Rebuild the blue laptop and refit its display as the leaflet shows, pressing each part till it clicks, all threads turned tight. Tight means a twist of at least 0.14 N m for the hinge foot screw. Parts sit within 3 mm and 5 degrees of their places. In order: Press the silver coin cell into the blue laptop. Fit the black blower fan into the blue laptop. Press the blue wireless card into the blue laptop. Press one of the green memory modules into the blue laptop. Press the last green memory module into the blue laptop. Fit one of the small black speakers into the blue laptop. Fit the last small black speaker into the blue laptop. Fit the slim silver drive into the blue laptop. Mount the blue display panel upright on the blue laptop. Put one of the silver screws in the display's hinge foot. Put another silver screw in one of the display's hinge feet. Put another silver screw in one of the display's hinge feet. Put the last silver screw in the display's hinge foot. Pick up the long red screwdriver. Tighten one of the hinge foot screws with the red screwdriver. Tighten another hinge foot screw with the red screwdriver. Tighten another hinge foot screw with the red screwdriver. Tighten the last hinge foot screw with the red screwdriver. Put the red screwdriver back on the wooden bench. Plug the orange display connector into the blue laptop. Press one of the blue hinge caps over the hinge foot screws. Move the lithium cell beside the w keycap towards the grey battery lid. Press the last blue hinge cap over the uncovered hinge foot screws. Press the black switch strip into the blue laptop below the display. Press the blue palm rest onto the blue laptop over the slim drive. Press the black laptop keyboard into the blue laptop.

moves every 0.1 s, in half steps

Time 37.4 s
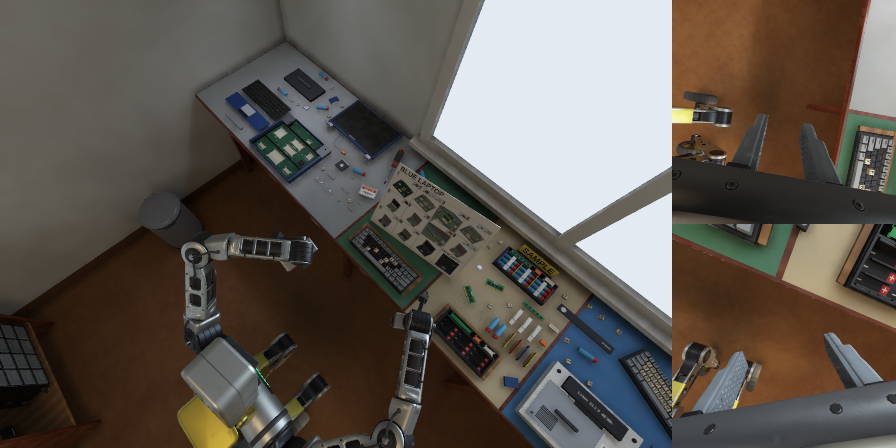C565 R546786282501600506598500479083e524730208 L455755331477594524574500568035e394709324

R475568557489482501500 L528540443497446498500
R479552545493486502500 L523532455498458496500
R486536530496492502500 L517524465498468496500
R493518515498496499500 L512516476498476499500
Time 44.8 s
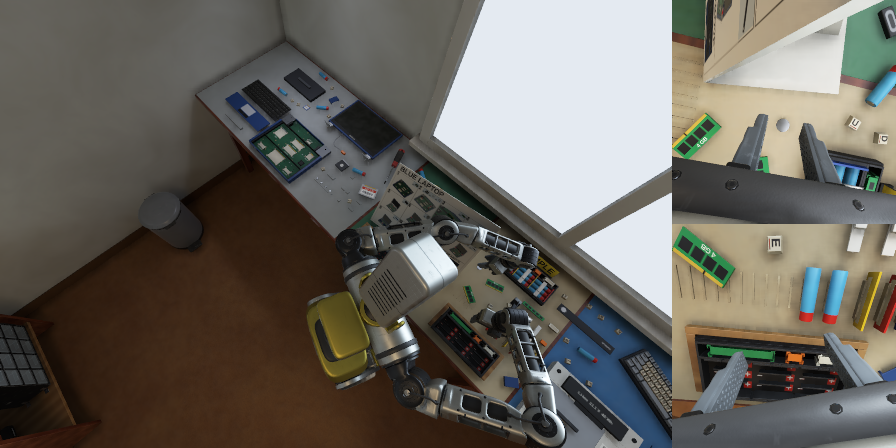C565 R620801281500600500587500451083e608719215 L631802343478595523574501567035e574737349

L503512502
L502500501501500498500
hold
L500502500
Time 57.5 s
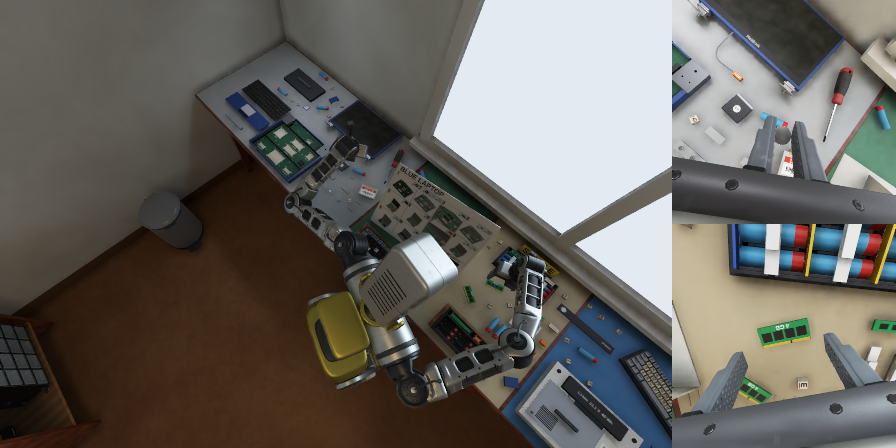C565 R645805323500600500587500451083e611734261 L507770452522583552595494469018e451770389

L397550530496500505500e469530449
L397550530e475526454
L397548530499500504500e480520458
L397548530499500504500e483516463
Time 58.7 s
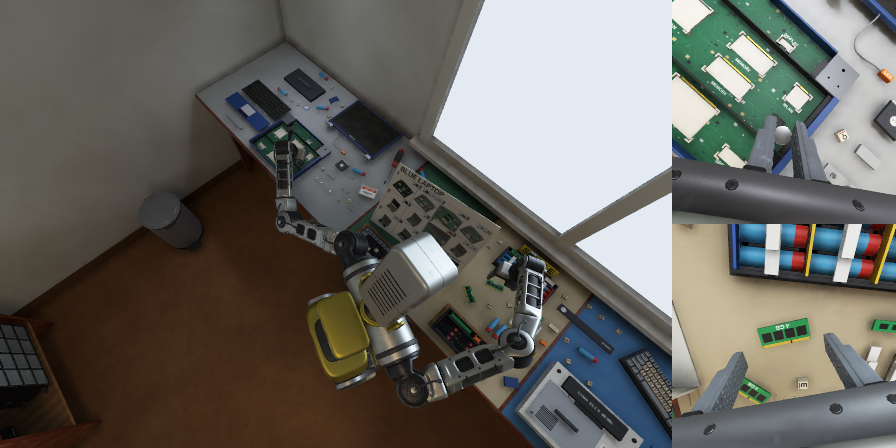C565 R645805323500600500587500451083e611734261 L445799469516586548595499469018e443776376

L484508508
hold
L500500500
hold
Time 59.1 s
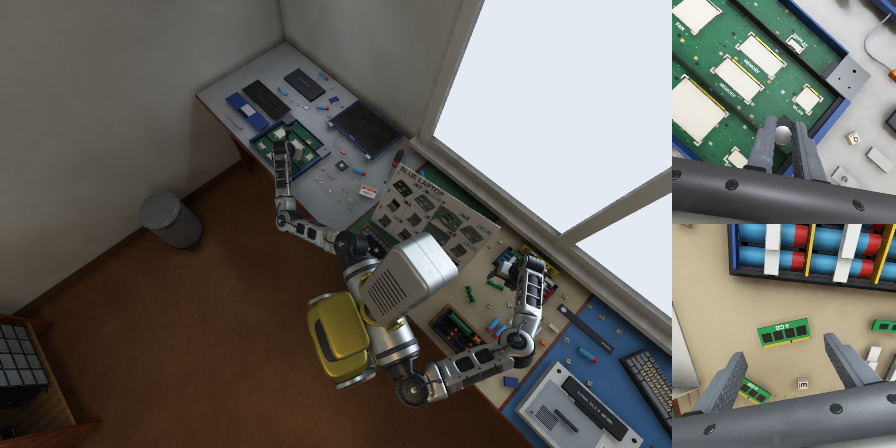C565 R645805323500600500587500451083e611734261 L443800470516586548595500469018e443775376

R500504500 L500502500
R500524500 L506518505
R500546500 L511536509
R500552500 L511542512
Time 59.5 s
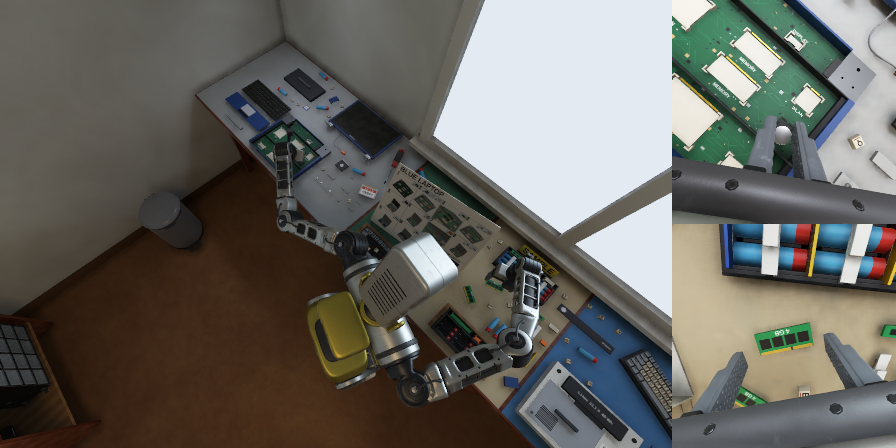C565 R645811323500600500587500451083e611737261 L444805471516586548595500469018e444777376

R500546500498500499500 L511538509499500502500
R500534500 L506528505
R500522500 L503518502500500500500
R501510498 L500514500
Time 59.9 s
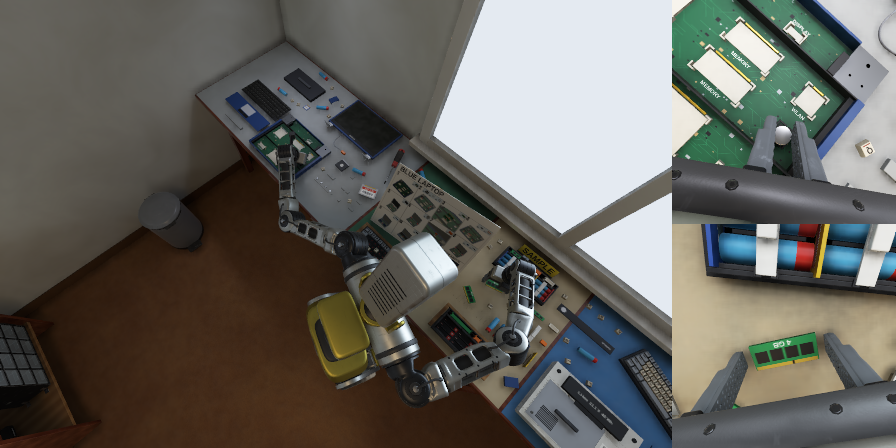C565 R645817323500600500587500451083e611742262 L445810472515587547595500469018e445778377

R500504500500500500460 L500512500
R500504500500500500460 L500514500
R501504498500500500460 L500512500
R501504498500500500490 L500508500
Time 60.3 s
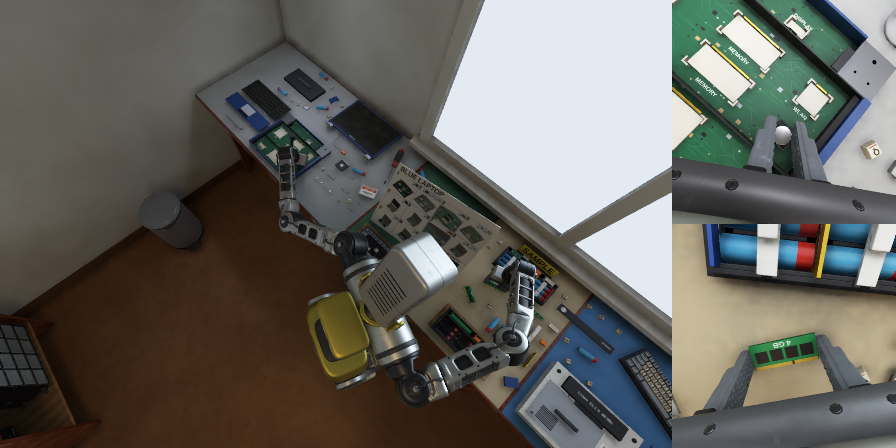C565 R644817323500600500587500451067e611742262 L445813473515587547595500469018e446779376

R501504498500500500490 L500502500500500500510
R501504498500500500490 L500502500500500500507
hold
hold
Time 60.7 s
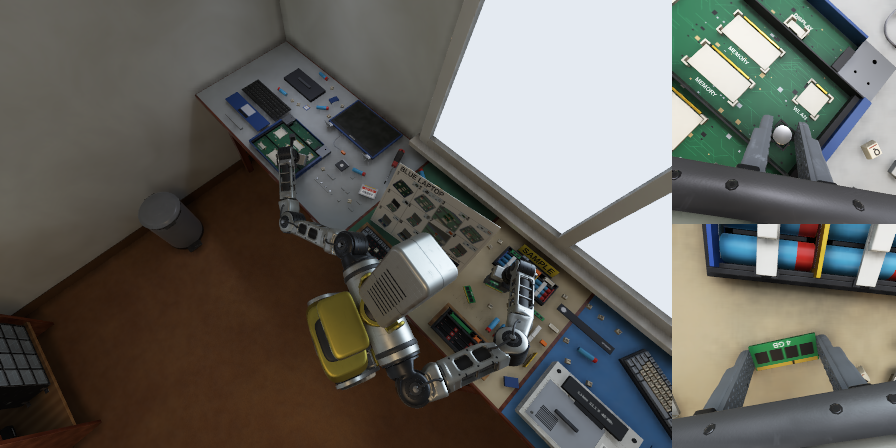C565 R645817323500600500587500451067e611742262 L445813473515587548595500469025e446780376

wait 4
L500500500
L500494500
L500490500
L502490501
L500496500497500500475
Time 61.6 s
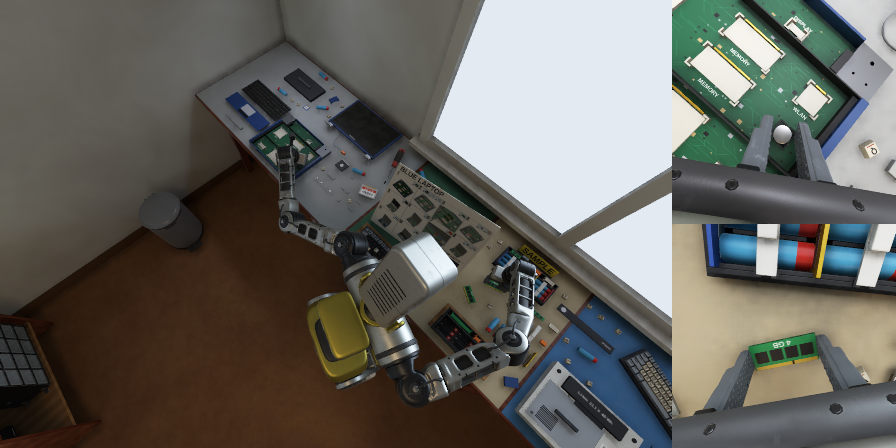C565 R645817323500600500587500451067e611742262 L445811473515587548595500469025e445779376

L501500498490500503500
L500502497482500506500
L500502497474500510500
L500502497468500511500
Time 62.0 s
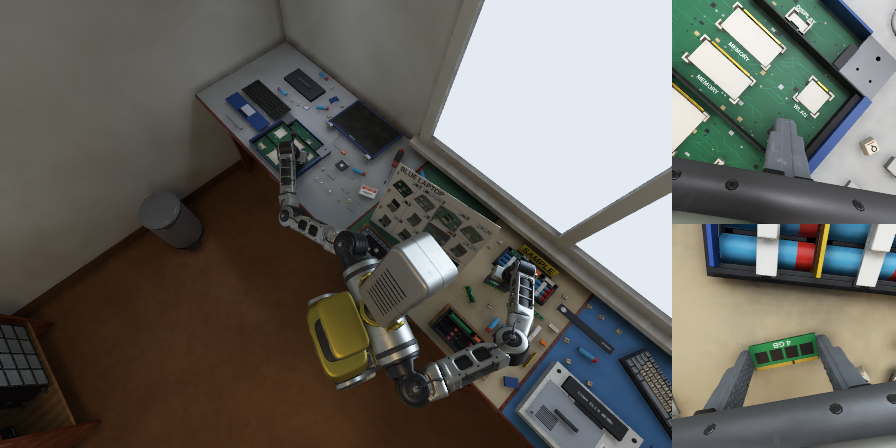C565 R645817323500600500587500451067e611742262 L445812472512592537595500469000e446774381

L500502497468500511500
L499504494468500511500
L499502494468500511500
L498500496470500512500
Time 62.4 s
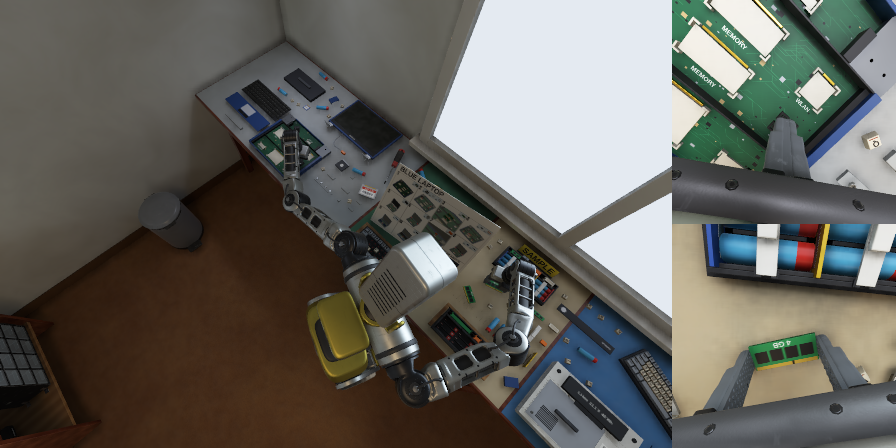C565 R645817323500600500587500451067e611742262 L445812471505599514595500469000e452765392

L498500496475500508500
L500500497482500506500
hold
L500500500496500502500
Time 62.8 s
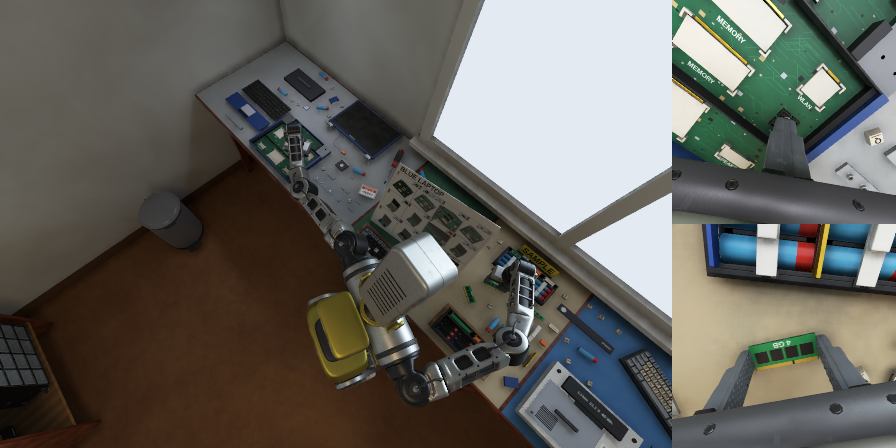C565 R645817323500600500587500451067e611742262 L445812471500600500595500469000e458759400

L498506499
L500510500
L500508500
hold
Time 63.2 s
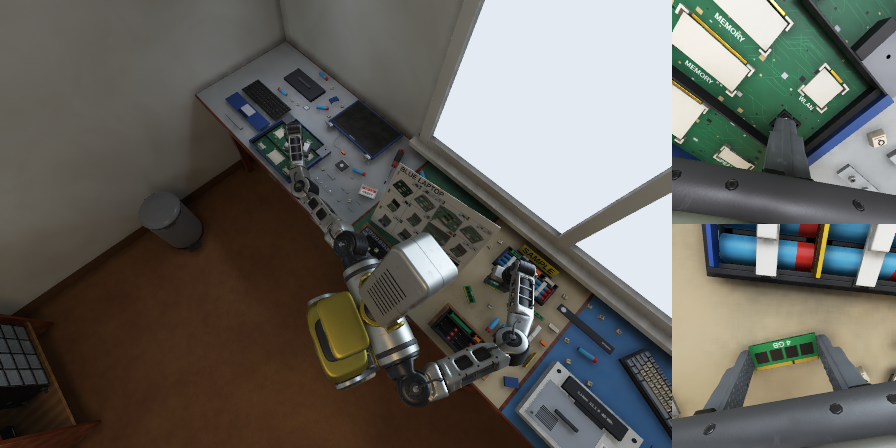C565 R645817323500600500587500451067e611742262 L445813470500600499595500469000e459759400

hold
hold
R500490500e498488499 L502508501
R500474500e499476502 L500514500
R500450500 L500520500
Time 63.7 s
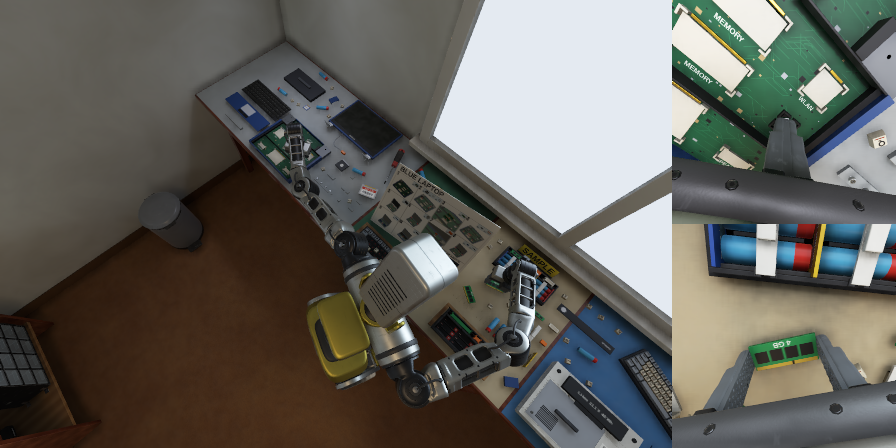C565 R645815323500600500587500451067e611739262 L445814470499600500595501469000e459759400

R499438502 L500524500
R500440503 L500530500
R499452504 L500536500
R499474504
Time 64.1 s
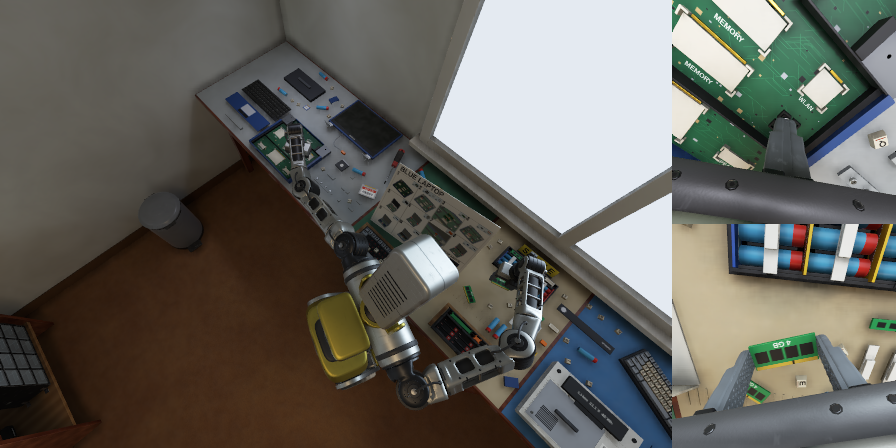C565 R645803322500600501587500451067e611733261 L445814470498600500595502469000e460759401

R498490506
L500528500
L500520500
L500512500
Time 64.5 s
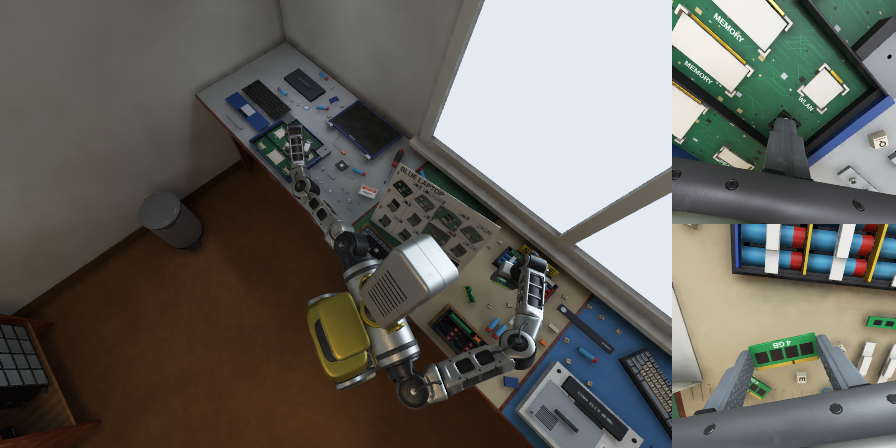C565 R645802322500600500587500451067e611733260 L445814470498600500595501469000e460759400

L500504500
L502502501
L502502501501500498500
hold
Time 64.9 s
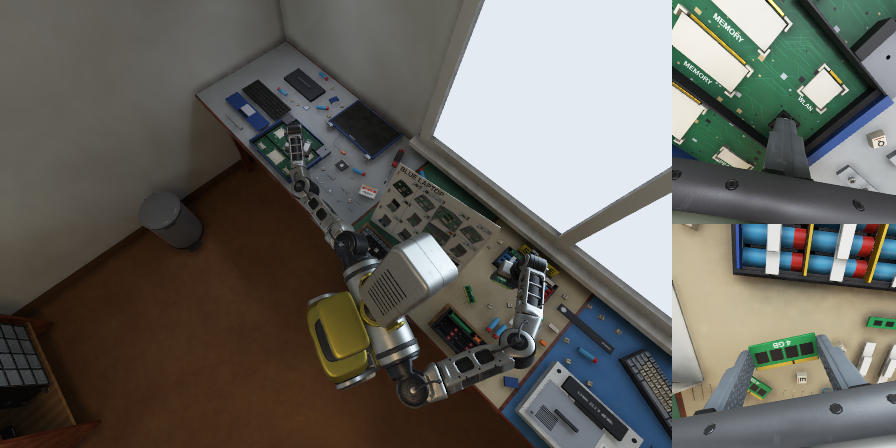C565 R645802322500600500587500451067e611733260 L445814470500600499595500469000e459759400

hold
R498500496500492500500 L500490500
R496500492500484500500 L500474500
R493498487500474500500 L504452498
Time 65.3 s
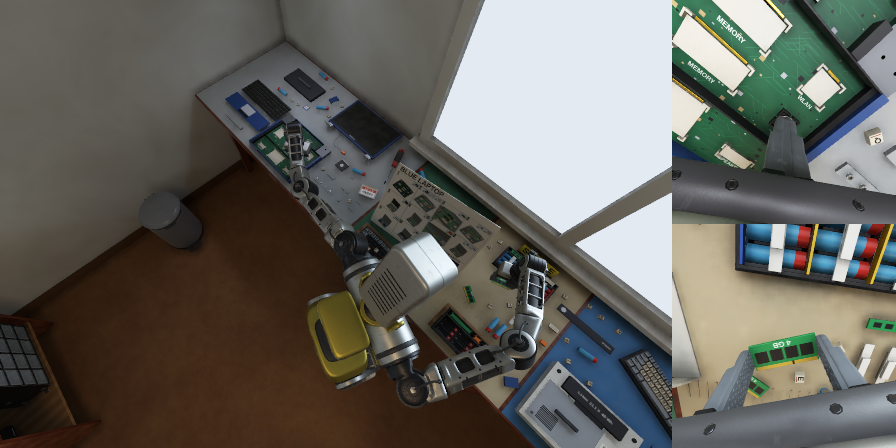C565 R644802322500600500590500456067e611732259 L445811470500600500595500469000e459758400

R487498482500464500500 L516440500500502500540
R482496475500454500500e507484469 L544454497500514500540
R480496471500444500500e506484464 L575476493500528500540
R479496468499438502500e506488461 L594494491500534500528
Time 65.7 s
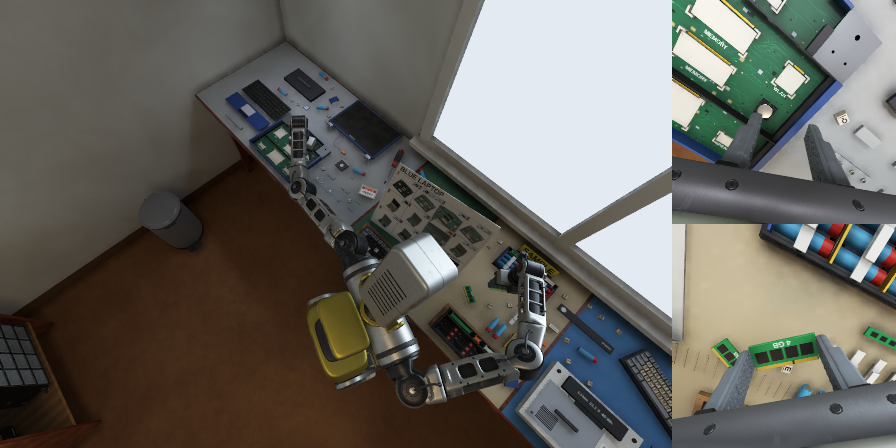C565 R641801318500600500598500482067e612729252 L451802470500600500593500462047e457758398

R478494467499436502500 L604500491500536500500
R476494466500434500500 L607502491498536499500e512508507
R475496467500432500500 L608502489498536499500e518508512
R475496467500434500500 L604500491498536499500
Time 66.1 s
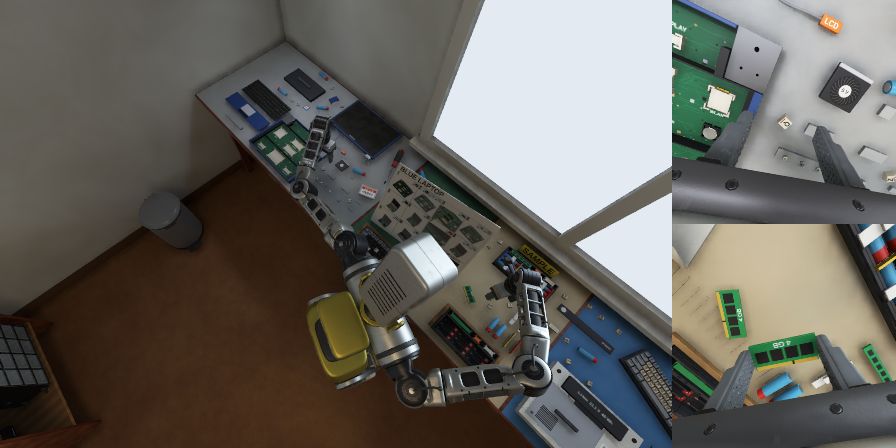C565 R636800310500600500595500530067e613728243 L473802468500600500580500439065e458760399

R476496466499434502500 L596502492500534500500
R476494466499434502500e500496459 L576502494500526500500
R476494466500434500500e498494460 L555500495500518497500
R476494466500434500500e497494459 L528500497500510497500
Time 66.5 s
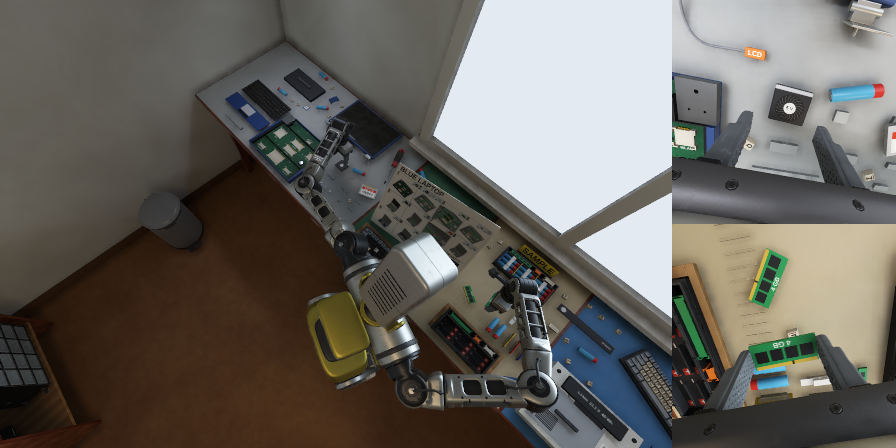C565 R631798302500600500565500576067e613727234 L493802467499600500563500423065e462758402

R476496466500432500500e497498462 L508500499
R475496467500432500500e496498461
R475494467499434502500e496502463
R478494467499436502500e495502465
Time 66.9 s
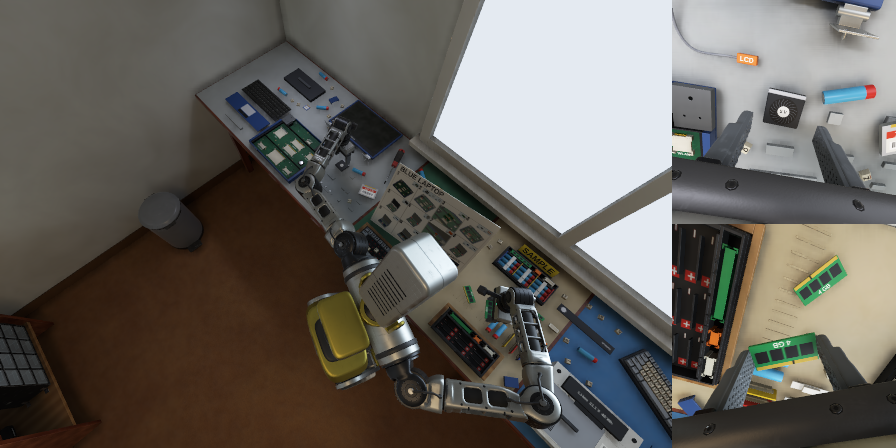C565 R626797296500600500527500596067e613727226 L494802466500600500562500422065e463757403

R479496468500438500500e493500464
R481496472500446500500
R483496476499454502500
R487498482499464502500
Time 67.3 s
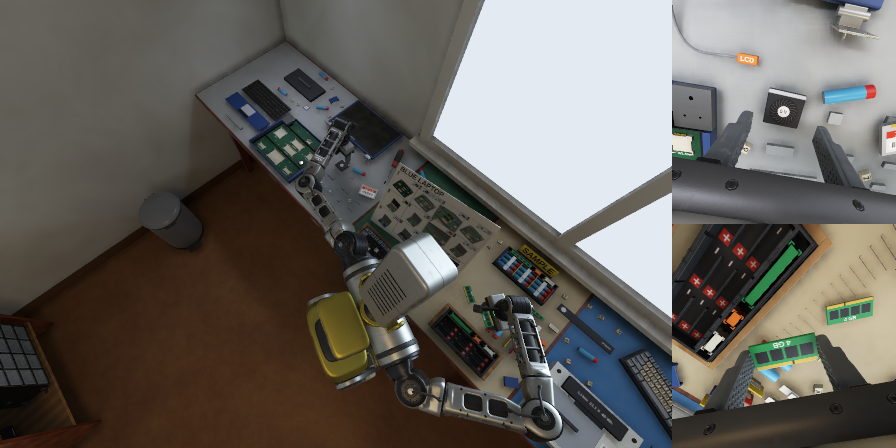C565 R622796289500600500484500599067e611727219 L494802466500600500562500422065e463757403

R490500487500474500500
R493500492500482500500
R495498493500486500500
hold
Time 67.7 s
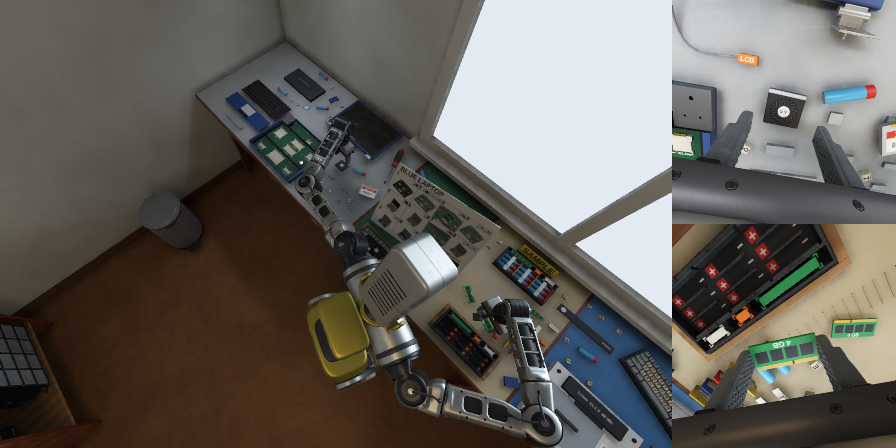C565 R620796287500600500466500594067e611728216 L494802467500600500562500422065e462757403

hold
hold
L500526500
L500548500
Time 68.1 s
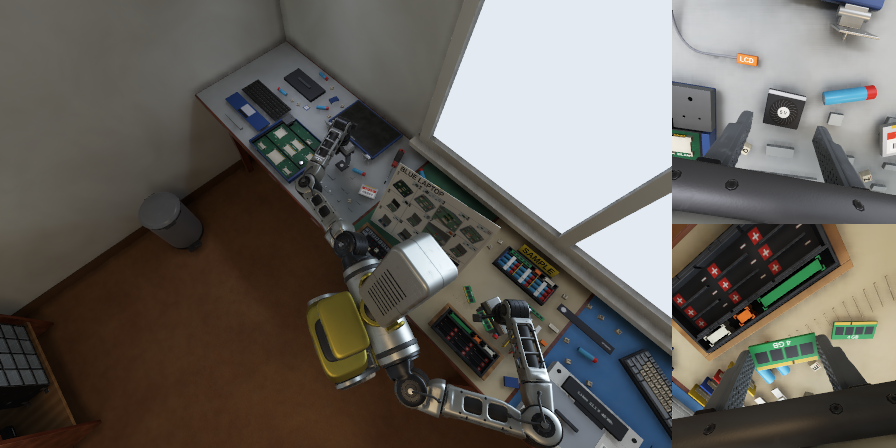C565 R620796286500600500464500593067e611728216 L494804466500600500562500422065e462758402

L498554499
L501544498
L500534500
L500522500
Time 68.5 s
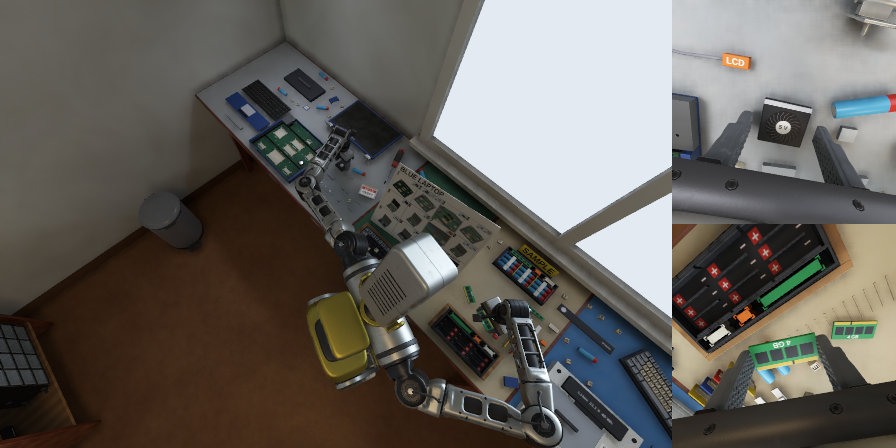C565 R620796287500600500464500593067e611728216 L494814466500600500562500422065e462758402

L500510500
hold
hold
L500500500502500501460
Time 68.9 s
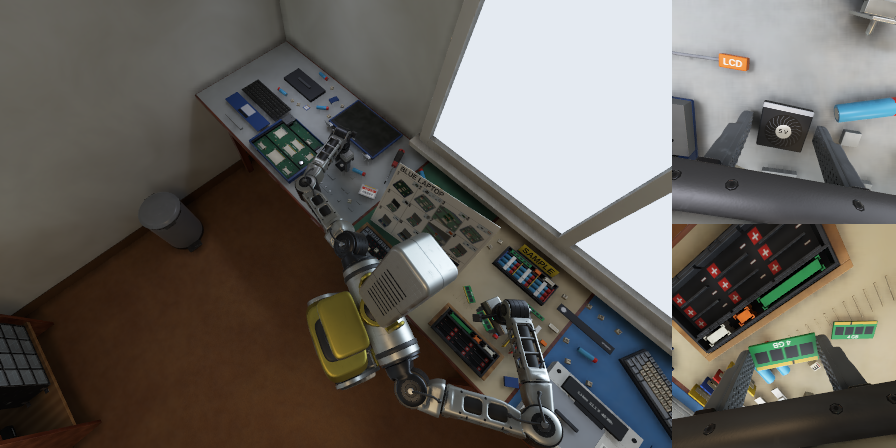C565 R620796287500600500464500593067e611728216 L494815466500600500562500422065e462759402

L500500500502500501460
L500500500500500500460
hold
hold
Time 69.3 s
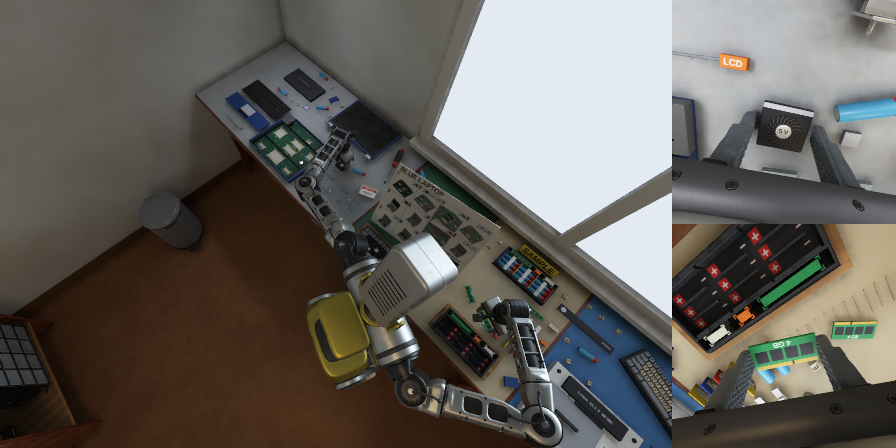C565 R620796287500600500464500593067e611728216 L494815466500600500562500422049e462759402

L500500500500500500460
L500500500500500500490
L500500500500500500490
L500500500500500500490
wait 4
L500480500
L501460498e500500500
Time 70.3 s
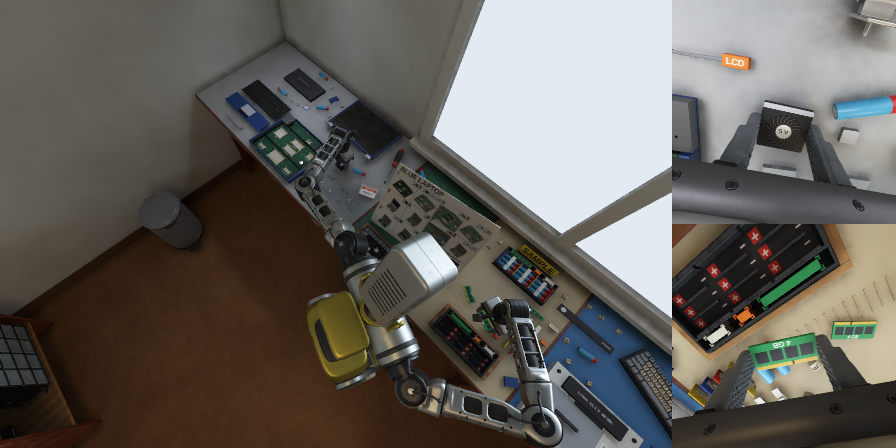C565 R620796287500600500464500593067e611728216 L494812466500600500562500422049e462758402

L502438488e495504496
L502430471500502500500e487510490
L506442435500504500500e463508473
L506464403500506500500e441502455
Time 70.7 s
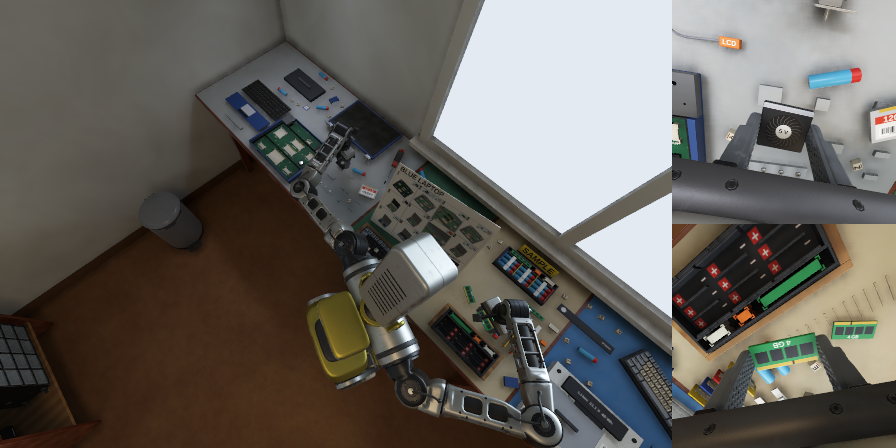C565 R620796287500600500464500593067e611728216 L495801460500600501561501421049e458760399

L507478385499506502500e433482449
L511482381497506500500e434468445
L512482379497508500500e442450448
L512482379497508498500e449444449
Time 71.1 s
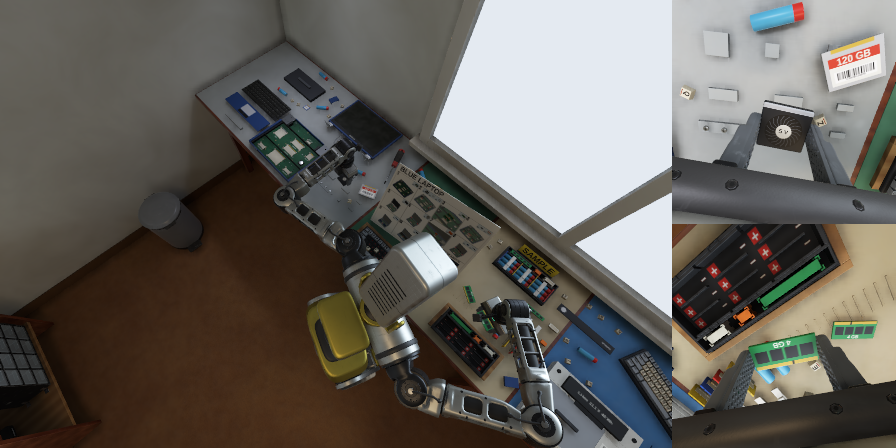C565 R619796287500600500464500593067e611728216 L497795432499600501556502417049e444754387

Re498496499 L515482379496508499500e459462452
L522478382498506499500e470466461
L541474392498506499500
L559472401497508500500
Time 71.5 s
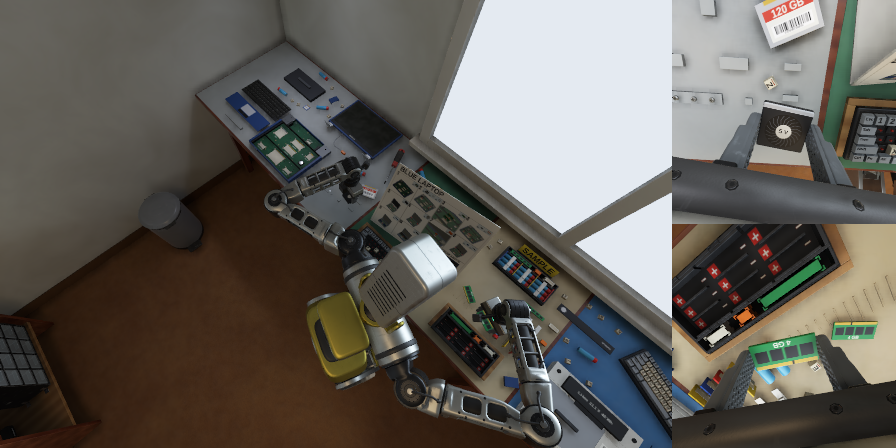C565 R619796286500600500464500593067e611728216 L502791411499600502553502415049e438746379

L577466416497508500500e535470549
L587466426496508499500
L596464431497506498500
L598464435498506499500
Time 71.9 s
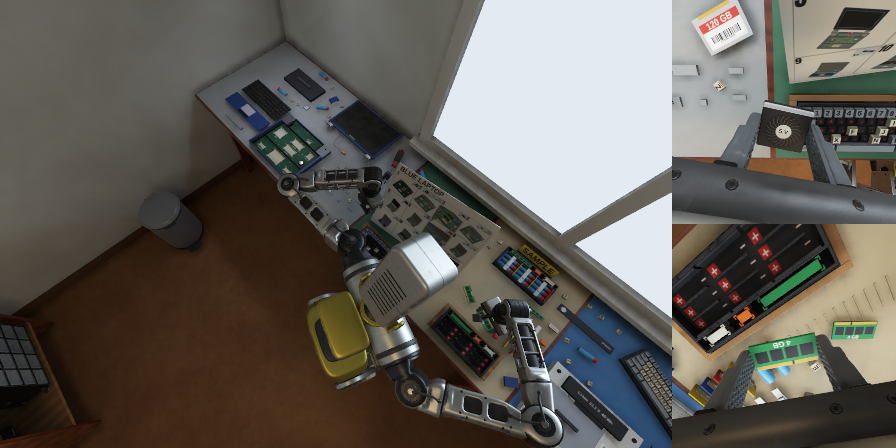C565 R619796287500600500464500593067e611727216 L522782393500600501548501412049e449742393

L595464435497508500500
L595464435497508500500
L597464437498506499500
L597462437498506499500e660500543
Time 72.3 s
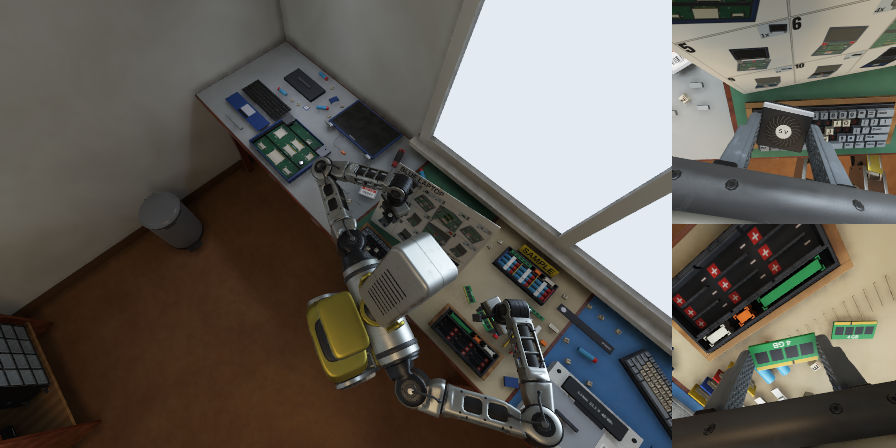C565 R620796287500600500464500593067e611727216 L543774379499600500543500410049e479743411

L595462435498508499500e658488524
L594462437500508500500e651480506
L590466439500506500500e633470491
L582468445500506500500e606452480
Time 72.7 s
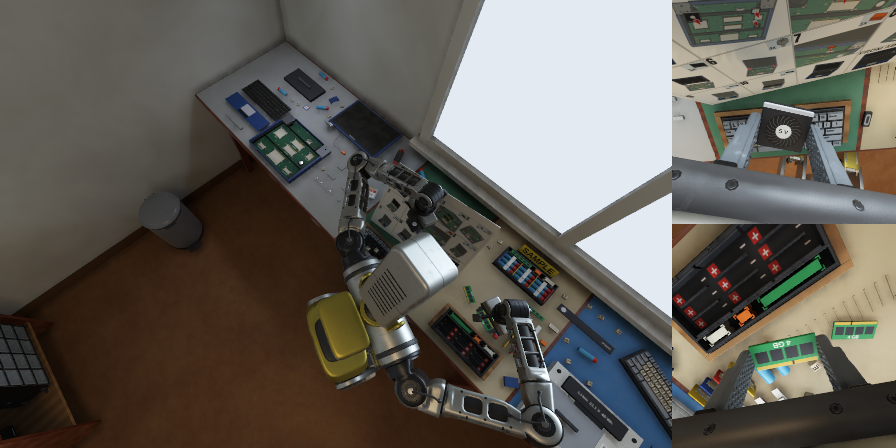C565 R620796287500600500464500593067e611727216 L562767366499600500538501408049e511739413

L563474456500506497500e569448478
L545482469500504497500e543460481
L522492485e520482491
Le505494497
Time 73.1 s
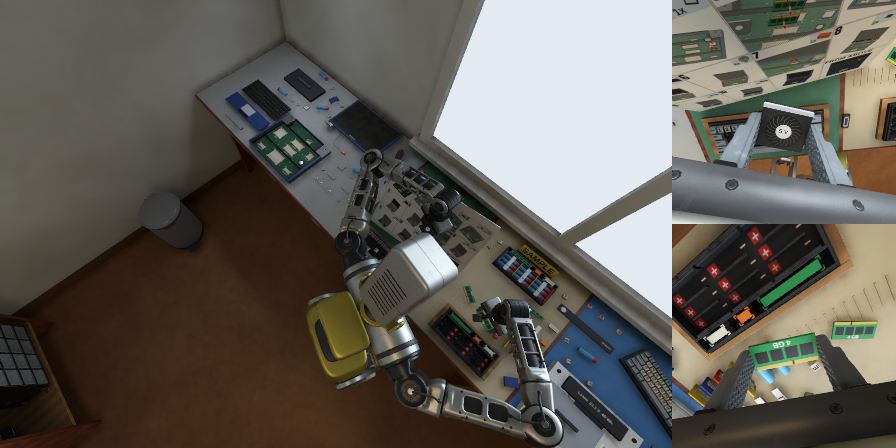C565 R620796287500600500464500593067e611727216 L571763361500600500536500407049e522731409

R500500500
hold
hold
B497500503
B493500509
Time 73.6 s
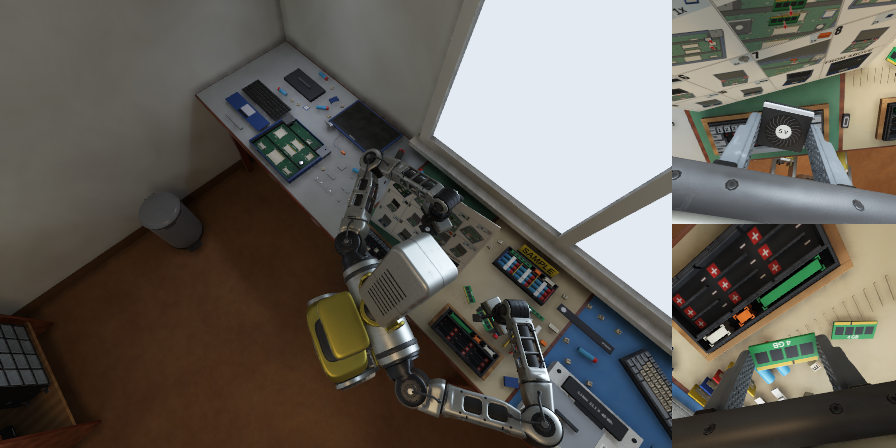C565 R619796287500600500464500593067e611727216 L570763361500600500536500407049e521731409

B488500517
B484500524
B479499530
B474499537
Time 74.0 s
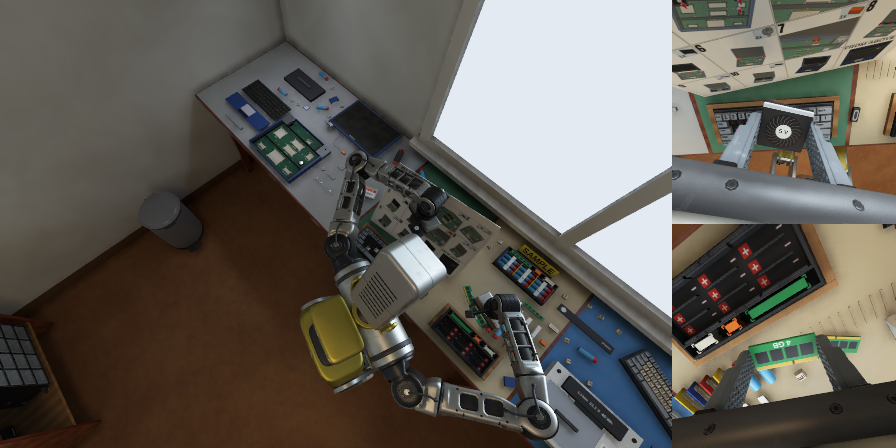C565 R613796291500600500458500591067e609727221 L559763362500600500543500410049e507731407

B470499543
R499498502500498500500 B466499549
L499500502 B463498554
B459497559
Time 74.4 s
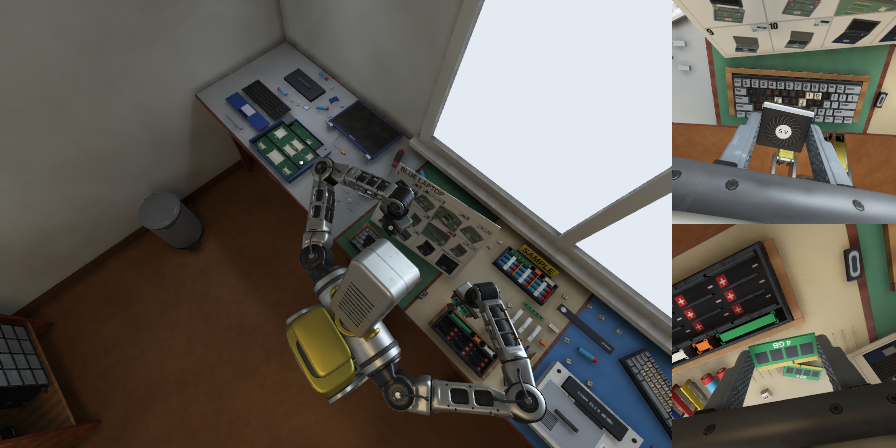C565 R598796300500600500445500583067e604727230 L534763363500600500555500417049e476731400

R500500500 B456497564
B452497569
B450497573
L498498499 B447496576
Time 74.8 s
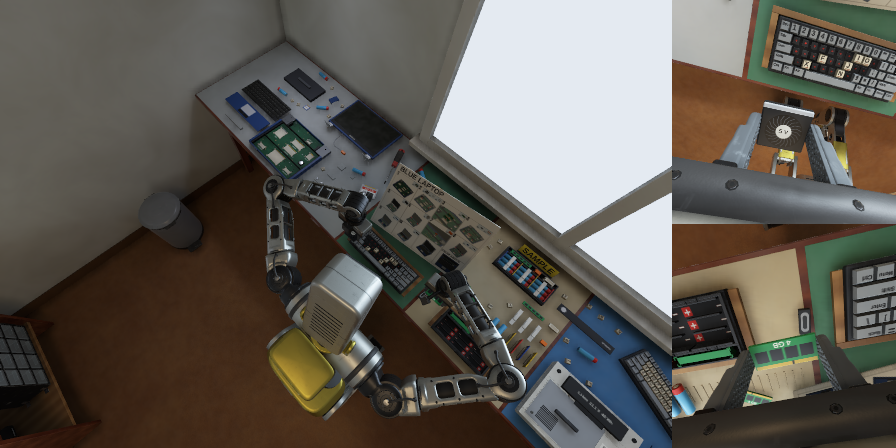C565 R574796309500600499429500570067e595727241 L499764357500600500571500429049e435731381

R500500500 B446496579
B444496582
L500500500 B442496584
B441495585
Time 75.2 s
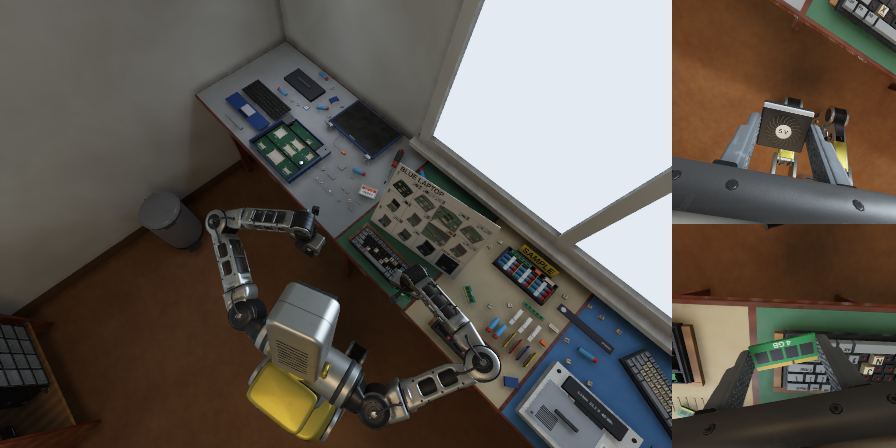C565 R545796312500600499414500551067e581727252 L460763341500600500586500449049e393731349

B441495585
R500500500 B441495586
L500500500 B441496585
B442496585
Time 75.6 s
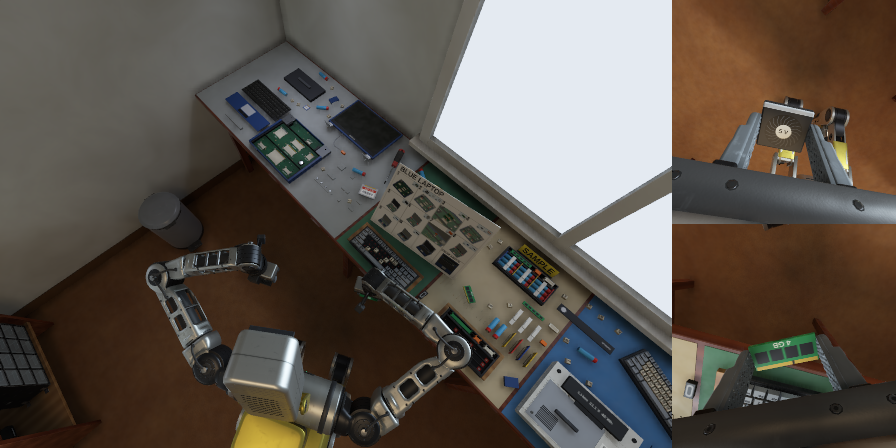C565 R514796308500600499404500528067e565727259 L425763314500600500596500472049e357731305

B443495583
B444495581
B446496578
B448497575
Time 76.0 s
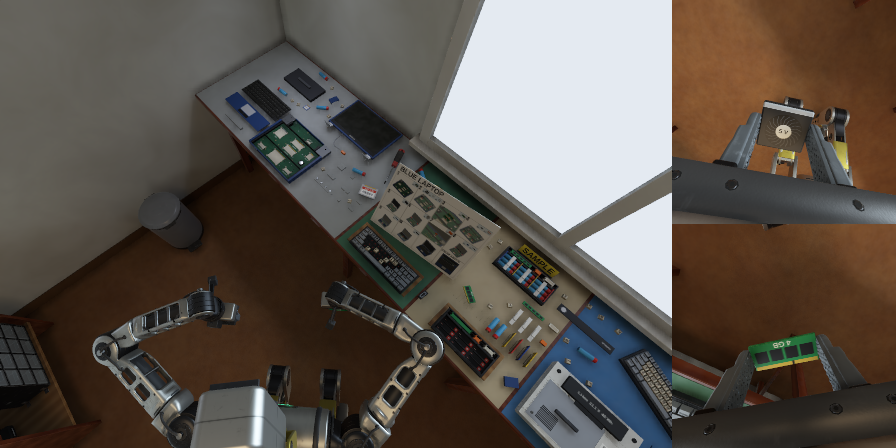C565 R487796297500600500400500504067e548727261 L399763281500600500600500496049e335731256

B451497572
B454497568
B457497563
L502500501 B460498558
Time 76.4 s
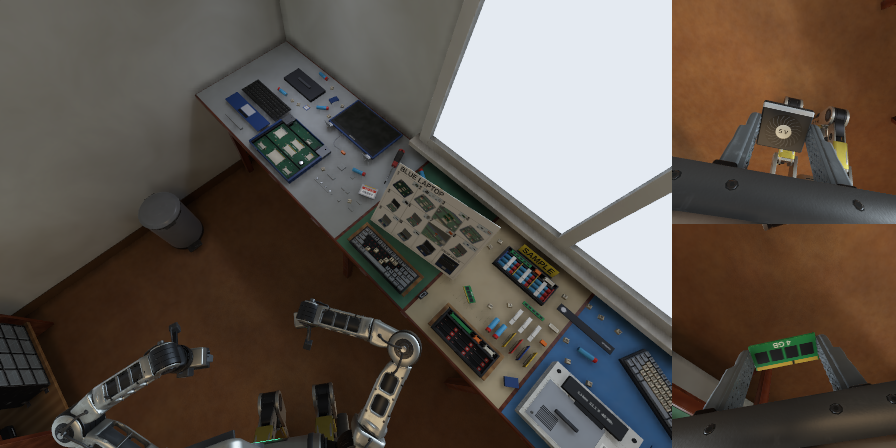C565 R466796283500600500401500483067e533727260 L384763250500600500599500517049e326731212

R503500500 B463498553
B467499547
B472499541
B476499535
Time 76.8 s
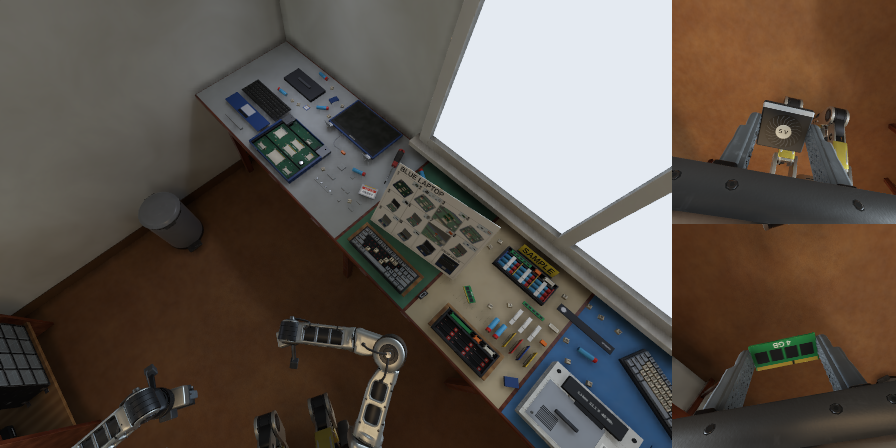C565 R454796270500600500405500469067e524727258 L377763226500600500595500531049e326731180

L500500503 B481499528
B485500521
B490500515
R502500501 L502500501 B495500508
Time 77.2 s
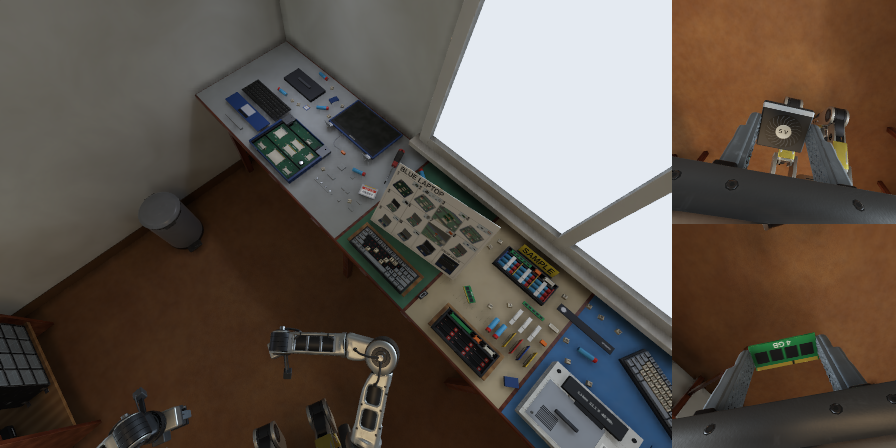C565 R449796264500600500407500463067e519727256 L375763214500600500593500537049e327731165

L502500501
R502502501 B504500500
B510500500
B516500500
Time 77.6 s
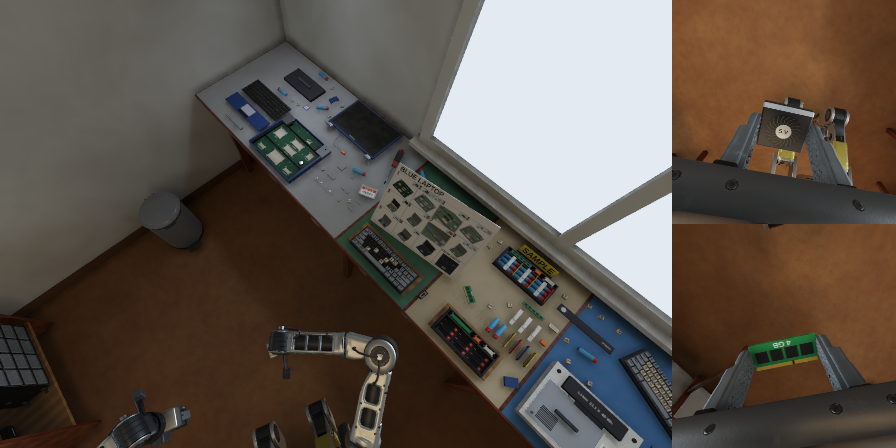C565 R448796265500600500407500462067e519727258 L375763215500600500593500538049e327731166

B520500500
B525500500
B530500500
B535500500
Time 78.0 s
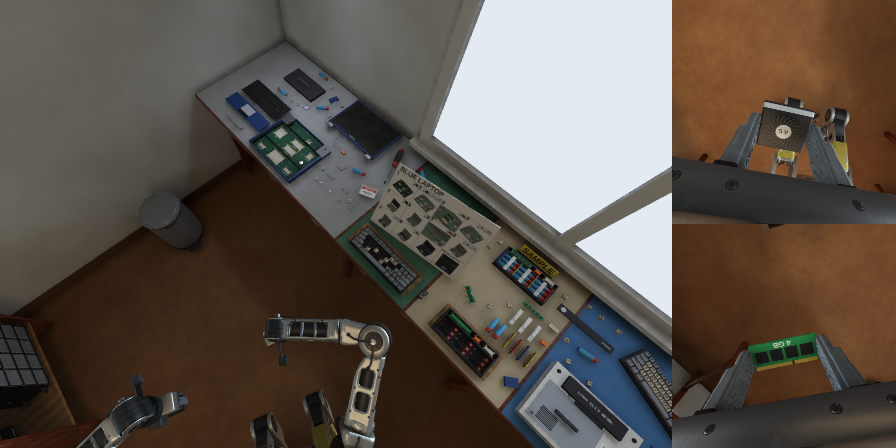C565 R444796275500600500407500462067e515727267 L371763225500600500593500537049e323731176

B539500500
B543500500
B547500500
B552500500
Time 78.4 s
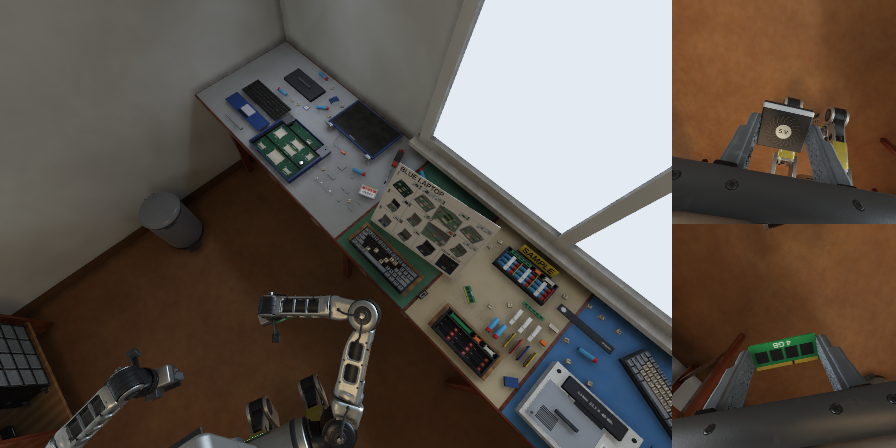C565 R439796290500600500407500462067e508727284 L365763239500600500593500537049e316731193

B556500500
B559500500
B562500500
B564500500
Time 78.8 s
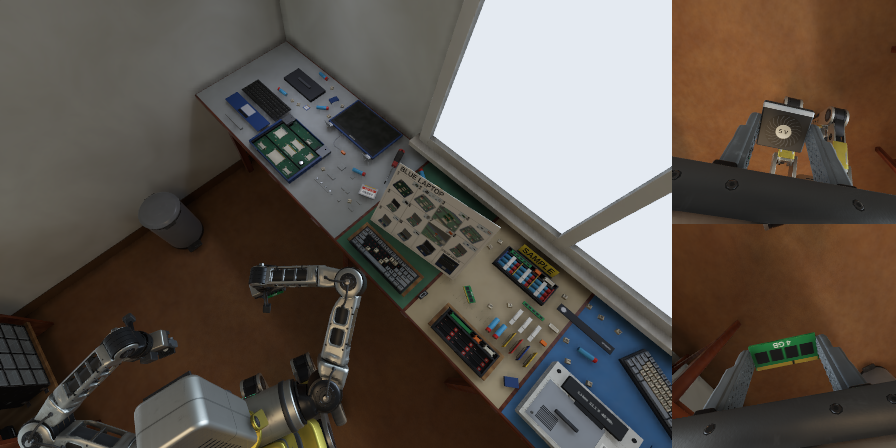C565 R428796315500600500407500462067e498727308 L354763265500600500593500538049e306731216

B567500500
B570500500
B572500500
B573500500
